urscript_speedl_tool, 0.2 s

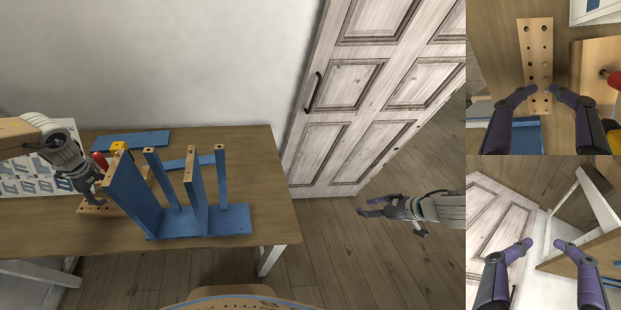R 446 589 293, -18 86 48, -87 9 -49, 34, tips 0 -26 146, 0 25 146. L -449 592 333, 1 100 0, -2 0 100, 18, tips 0 17 146, 0 -17 146. Base. Camera 675, 0 75 66, 100 0 0

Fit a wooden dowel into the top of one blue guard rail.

speedl(in_tool([0.000, 0.000, 0.000, 0.00, 0.00, 0.00]), a=5) # right
rq_move(186) # right
set_thumb([0.000, 0.000, 0.000]) # right
set_index([0.000, 0.000, 0.000]) # right
speedl(in_tool([0.006, 0.018, -0.004, 0.00, 0.03, 0.02]), a=5) # left
rq_move(219) # left
set_thumb([0.000, 0.000, 0.000]) # left
set_index([0.000, 0.000, 0.000]) # left
set_base([0.000, 0.000, 0.00])
